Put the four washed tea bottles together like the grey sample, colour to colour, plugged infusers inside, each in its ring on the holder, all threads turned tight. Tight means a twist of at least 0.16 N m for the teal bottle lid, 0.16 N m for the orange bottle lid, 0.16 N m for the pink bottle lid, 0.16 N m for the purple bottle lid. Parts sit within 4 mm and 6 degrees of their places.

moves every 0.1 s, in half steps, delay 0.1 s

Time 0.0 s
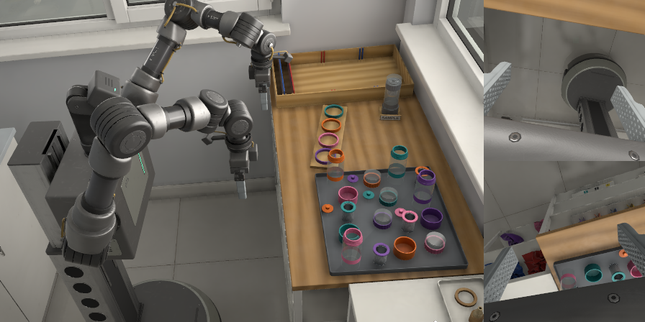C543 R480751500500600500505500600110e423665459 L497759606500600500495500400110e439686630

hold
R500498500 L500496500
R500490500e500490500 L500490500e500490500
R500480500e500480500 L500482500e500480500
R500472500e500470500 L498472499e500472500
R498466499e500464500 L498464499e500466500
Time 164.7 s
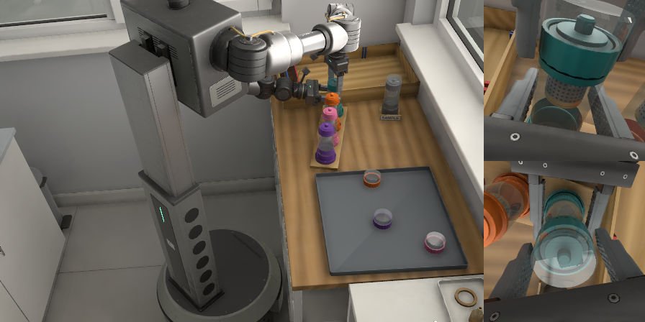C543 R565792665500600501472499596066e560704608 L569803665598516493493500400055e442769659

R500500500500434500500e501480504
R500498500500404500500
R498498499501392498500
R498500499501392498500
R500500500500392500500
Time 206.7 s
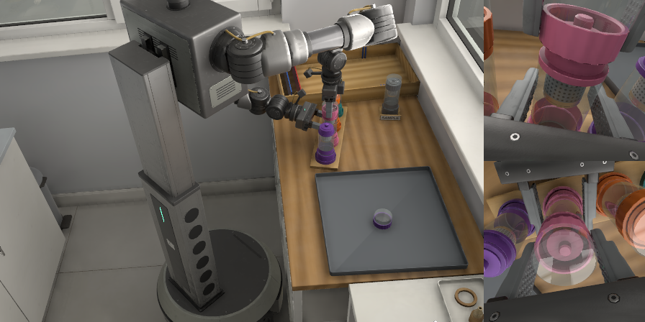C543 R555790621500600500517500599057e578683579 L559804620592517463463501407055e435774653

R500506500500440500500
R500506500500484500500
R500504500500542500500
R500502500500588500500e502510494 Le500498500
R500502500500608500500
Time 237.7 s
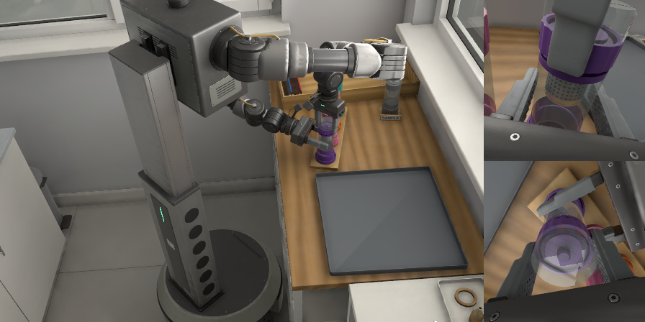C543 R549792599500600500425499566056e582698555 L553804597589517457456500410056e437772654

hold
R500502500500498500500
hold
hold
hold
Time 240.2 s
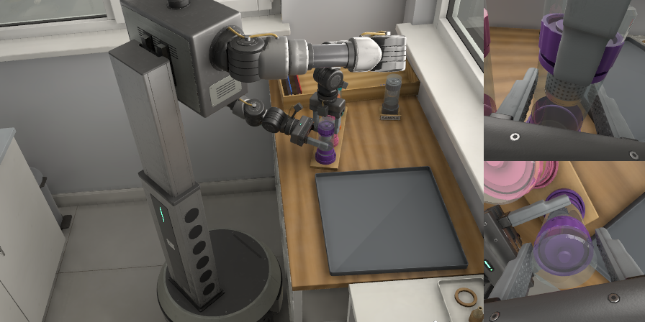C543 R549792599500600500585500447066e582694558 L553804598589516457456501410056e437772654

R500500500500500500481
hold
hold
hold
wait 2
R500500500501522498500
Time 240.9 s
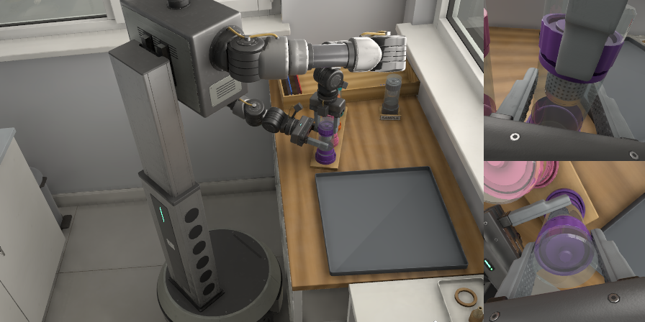C543 R549792599500600500585500447057e582694558 L553804597589516457456501410056e437772654

R500500500501562498500
R500500500500590500500e501500496
R500500500500600500500
R500500500501602498500
R500502500501600498500
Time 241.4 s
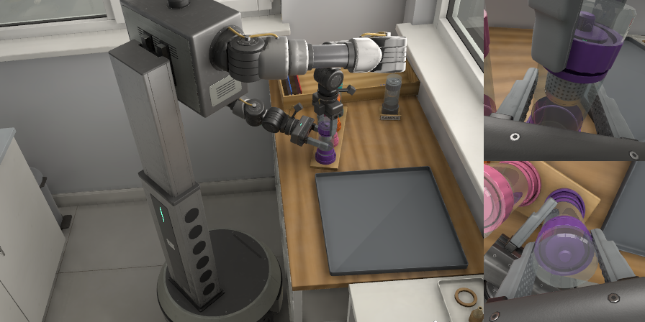C543 R549792599499600500542500409057e582694557 L553804597589516457456501410056e437772654

R500502500501600498500
R500500500501598498500e499500502
R500500500501600498500
R499500502501600498500
R499500502501600498500
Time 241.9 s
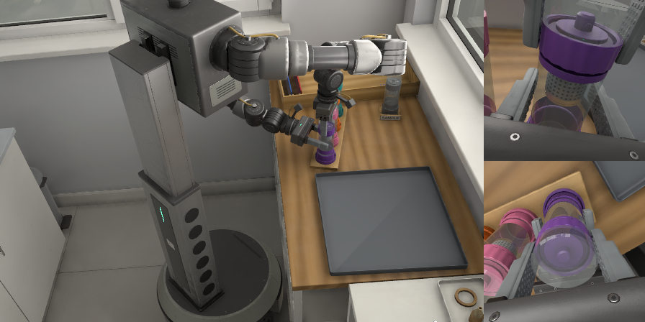C543 R549792599499600500452500412057e582696556 L553804597589516457456501410056e437772654

R502500501501600498500
R502500501501600498500e500502500
R502502501501600498500
R500500500501600498500
R500500500499602497500
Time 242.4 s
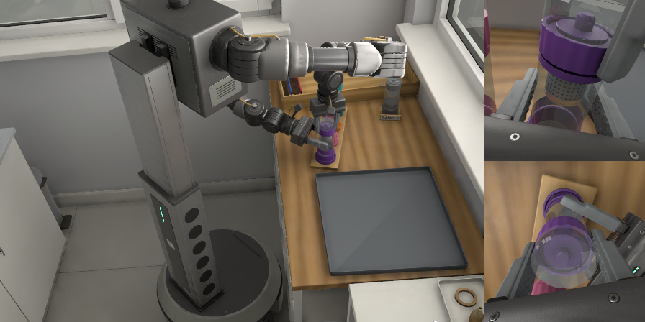C543 R549792599499600500401499486057e582698556 L553804598589516457456501410056e437772654

R502500501499600497500e501500503
R502502501501600498500
R502500501501578498500
R501500498499538497500
hold
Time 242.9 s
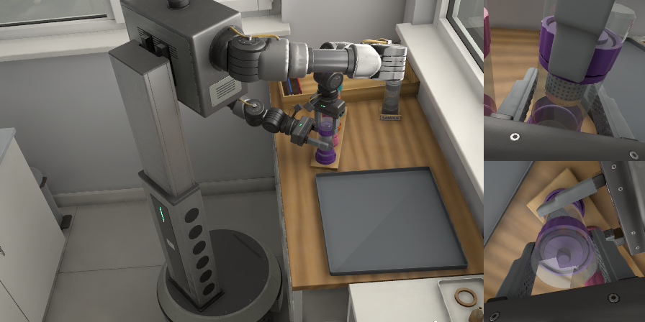C543 R549792599500600500426499567057e582699555 L553804598589516457456500410056e437772654

hold
R500500500500500500510
R502500501500500500509
hold
hold
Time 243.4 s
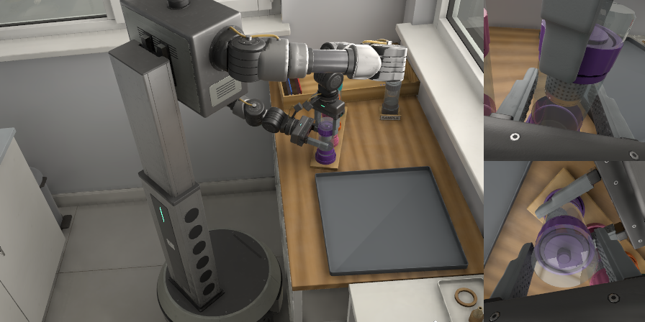C543 R549792599499600501429499571067e582699554 L553804597589516457456501410056e437772654

R498500499498492499500
R498500499498454499500
R498500499500414500500e501494503
R500500500500396500500
R500500500500392500500
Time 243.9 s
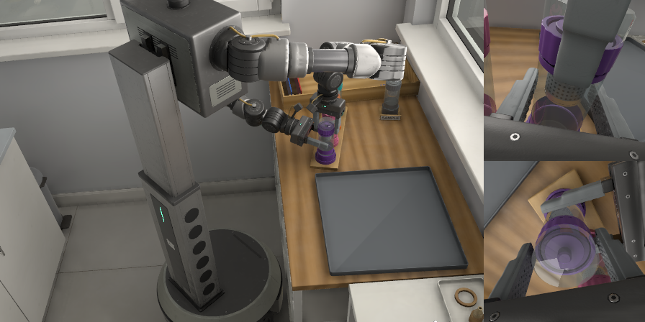C543 R549792599500600500410500544066e582699555 L553804598589516457456501410056e437772654

R500498500500390500500e501492503
R500498500500392500500
R499500502500392500500
R497500501500392500500e501496504
R498500499502392501500
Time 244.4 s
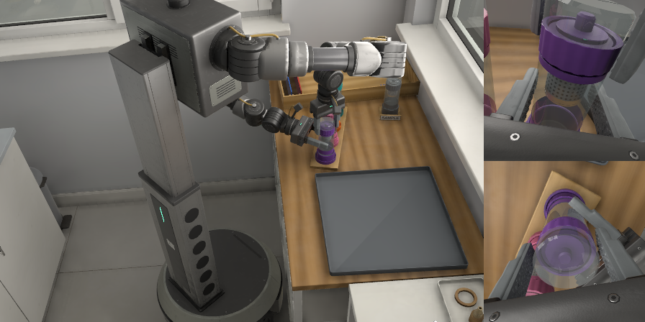C543 R549792599500600500415500447066e582697556 L553804598589516457456501410056e437772654

R500500500500392500500e503488503
R500500500500392500500
R499498502500390500500
R500498500500392500500
R498500499500392500500
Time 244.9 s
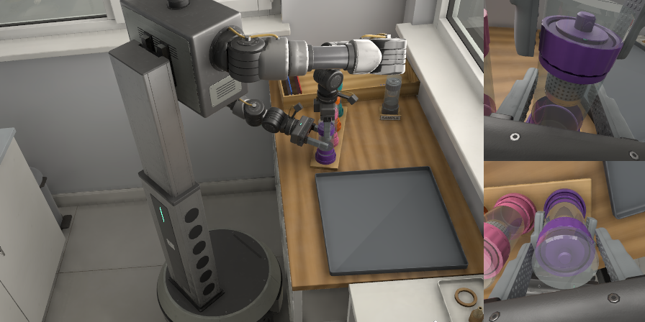C543 R549792599500600500501500400066e582696557 L553804598589516457456501410056e437772654

R498500499500392500500e500492506
R500500500500392500500
R500500500500390500500
R500500500500398500500
R500500500500436500500
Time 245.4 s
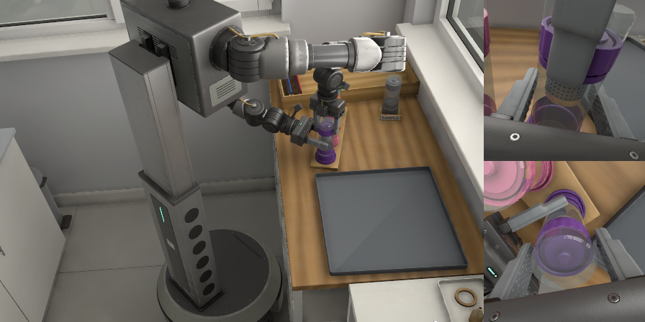C543 R549792599500600500585500448066e582694558 L553804598589516457456501410056e437772654

R500498500500478500500
hold
R498500499500500500481
hold
R500500500
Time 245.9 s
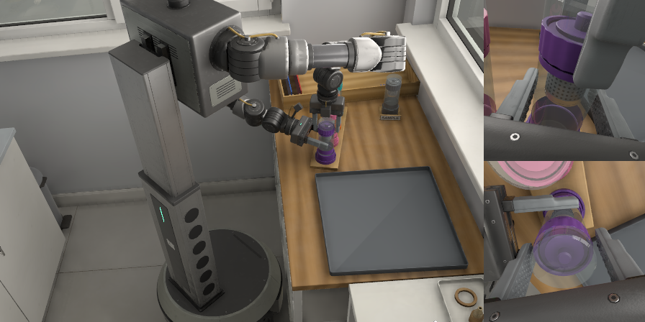C543 R549792599500600500597500474066e582694558 L553804598589516457456501410056e437772654

hold
hold
hold
R500500500500508500500
R500500500500542500500e499498502
R500500500501578498500
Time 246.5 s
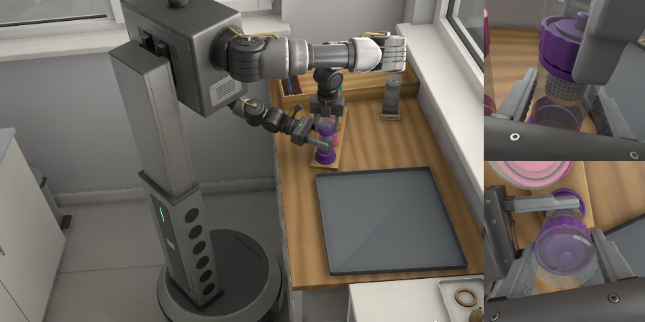C543 R549792599500600500596500472057e582694558 L553804598589517457456500410056e437772654

R500500500501596498500
R500500500500600500500e501500496
R500500500500600500500
R500500500501600498500
R500500500501600498500
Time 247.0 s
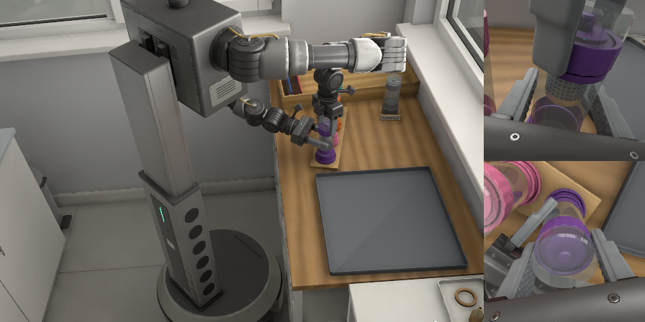C543 R549792599499600500543500410057e582695557 L553804597589517457456501410056e437772654

R500500500500600500500
R502500501500600500500e498504499
R502500501499598497500
R500500500499600497500
R500500500501600498500e501502498
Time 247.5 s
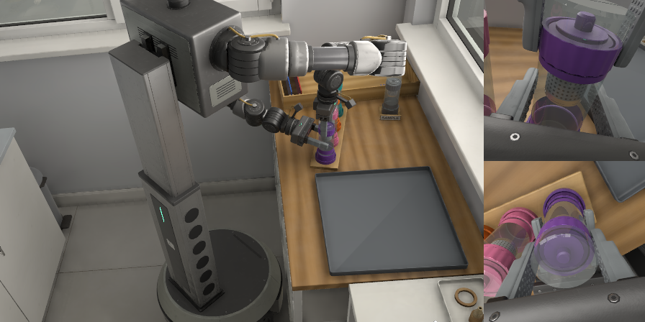C543 R549792599500600500453500412057e582697556 L553804597589516457456501410056e437772654

R500500500500602500500
R500500500500600500500
R500500500498600499500
R500500500498600499500e499504502
R500500500500600500500
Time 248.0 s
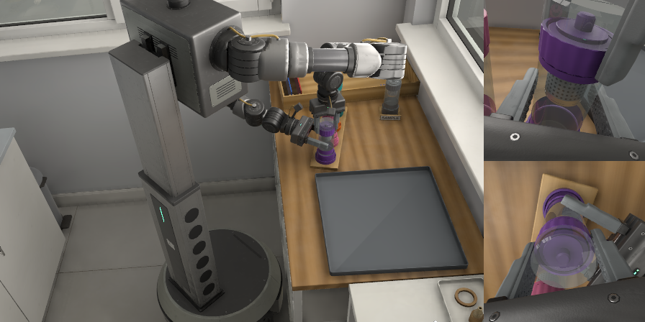C543 R549793599500600500401500485057e582698555 L553804597589516457456500410056e437772654

R500500500501594498500
R500500500498560499500
R500500500498522499500
hold
hold
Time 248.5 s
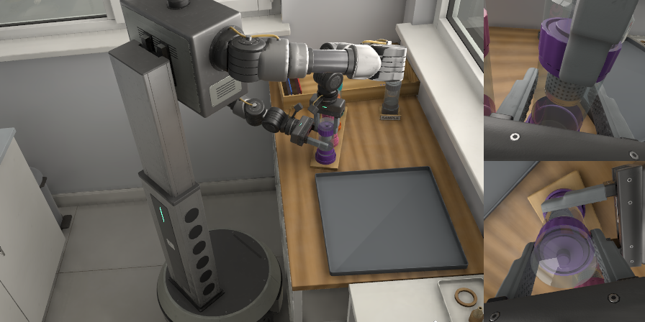C543 R549793599500600500411500546057e582699555 L553804597588516456455500410056e437772654

R501500498500502500516 L499500502502498501521
hold
hold
hold
R499498502
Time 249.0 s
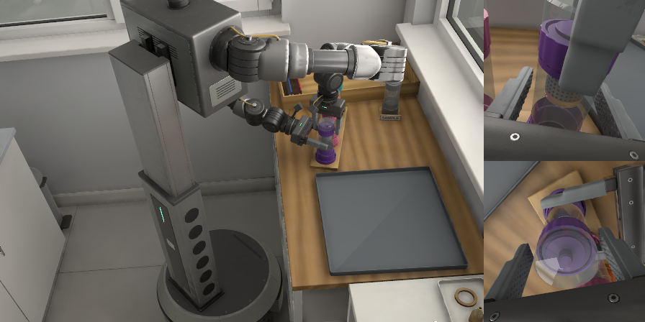C543 R549793599500600500412500547073e582699555 L553804598589517457456501410074e437772654

hold
R500496500 L496498501
R500482500e503478505 L483500507
R500464500e503458509 L468500515
R497444501e506438508 L450500525
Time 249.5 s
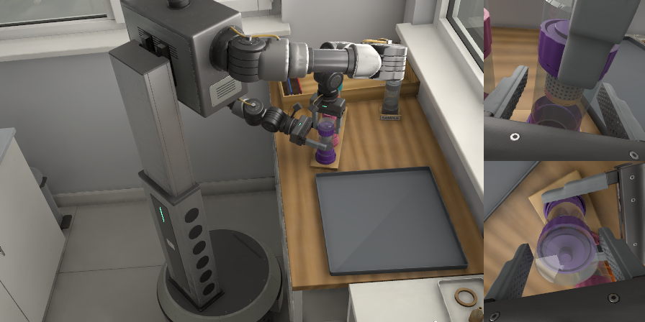C543 R549791599500600500412500547073e582698555 L551804598589517457456501410077e436773655

R497430501 L435500531
R497424501 L430500534
R499428497e496422505 L435500531
R501442498 L450500525
R500458500 L463500517
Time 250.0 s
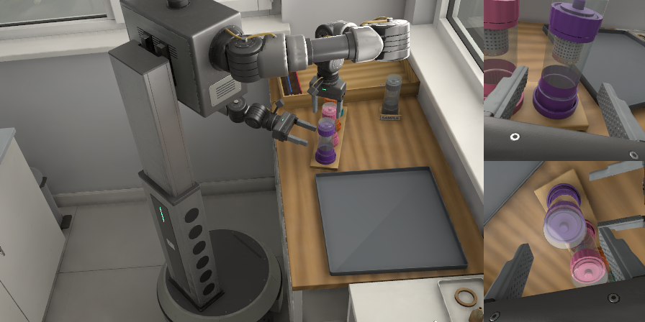C543 R549773599500600500412500547073e583680556 L535804606589517457456501410077e420776665

R500478500 L480502510
hold
R502500501
hold
L500498500
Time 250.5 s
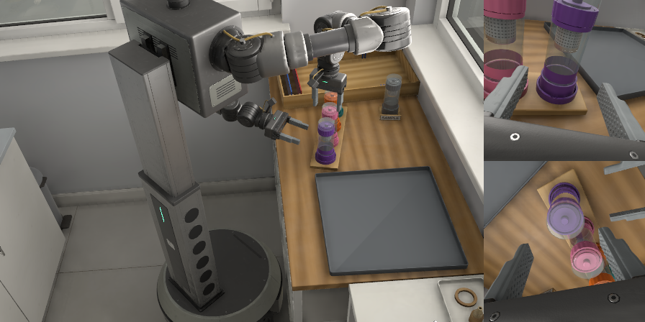C543 R549768599500600500412500547073e582674555 L530804608589517457456501410077e415776667

hold
hold
hold
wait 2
R497500501
hold
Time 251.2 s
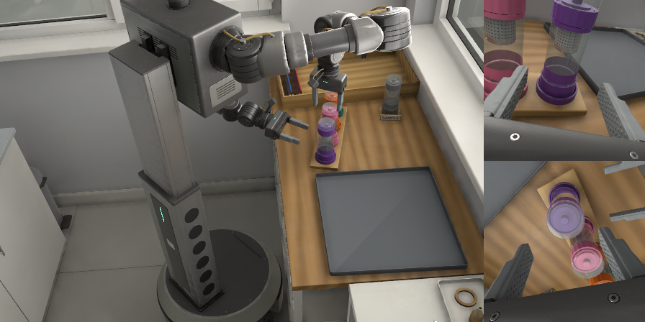C543 R549768599500600500412500547073e582674555 L530804608589517457456501410077e415776667

hold
hold
hold
hold
hold
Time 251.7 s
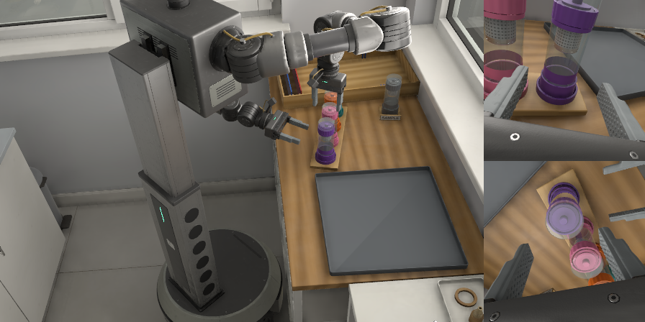C543 R549768599500600500412500547073e582675556 L530804608589517457456501410077e415776667

hold
hold
hold
hold
hold
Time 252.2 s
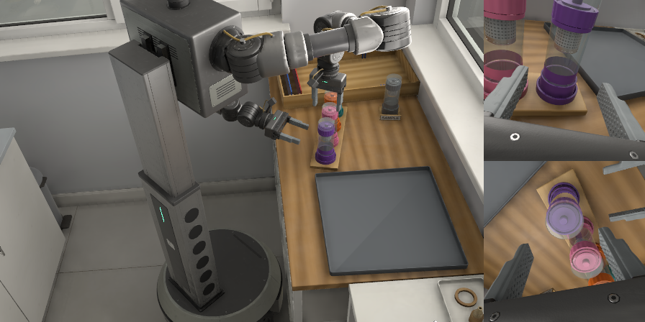C543 R549768599500600500412500547073e582674556 L530804608589517457456501410077e415776667

done
